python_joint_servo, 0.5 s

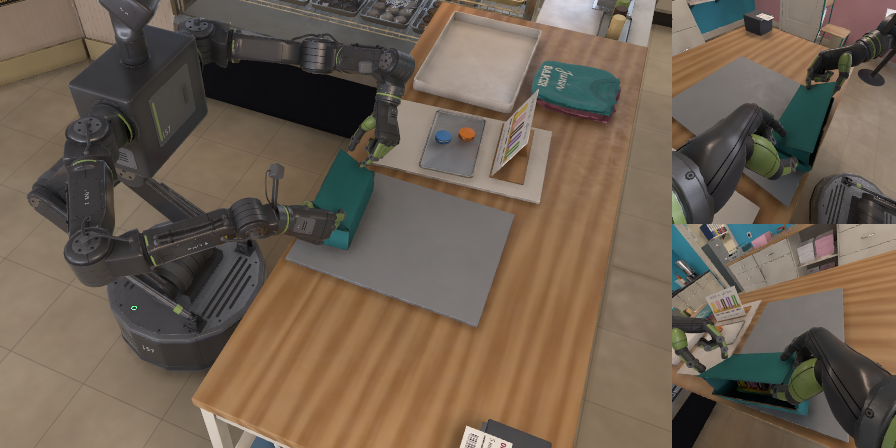R joints 87 56 -83 99 101 -35 60, 557 -120 106, -5 84 -54, 99 0 -10, 26, tips 13 17 125, 17 72 126, 6 44 71, -10 40 63, -22 39 57. L joints 82 22 -54 59 102 -87 9, 556 55 118, -51 -37 -78, -73 67 16, 23, tips 15 -20 124, 15 -73 125, 7 -44 74, -10 -40 66, -21 -39 60. Torso joints 238. Base. Camera 923 -988 1114, -25 62 -75, 92 38 1
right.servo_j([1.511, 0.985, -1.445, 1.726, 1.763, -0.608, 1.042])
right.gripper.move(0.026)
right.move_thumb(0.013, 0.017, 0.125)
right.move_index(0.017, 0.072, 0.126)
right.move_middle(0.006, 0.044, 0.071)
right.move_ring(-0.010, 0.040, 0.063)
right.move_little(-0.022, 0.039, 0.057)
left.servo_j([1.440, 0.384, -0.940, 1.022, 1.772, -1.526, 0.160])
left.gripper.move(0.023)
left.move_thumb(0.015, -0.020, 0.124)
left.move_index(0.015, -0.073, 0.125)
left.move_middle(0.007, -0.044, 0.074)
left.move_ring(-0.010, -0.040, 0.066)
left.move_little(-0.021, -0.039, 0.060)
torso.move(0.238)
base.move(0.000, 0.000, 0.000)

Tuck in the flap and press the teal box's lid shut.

right.servo_j([1.467, 1.032, -1.456, 1.795, 1.659, -0.480, 1.032])
right.gripper.move(0.065)
right.move_thumb(0.015, -0.010, 0.124)
right.move_index(0.016, 0.103, 0.125)
right.move_middle(0.006, 0.044, 0.074)
right.move_ring(-0.010, 0.040, 0.065)
right.move_little(-0.021, 0.039, 0.058)
left.servo_j([1.402, 0.419, -0.937, 1.109, 1.762, -1.497, 0.200])
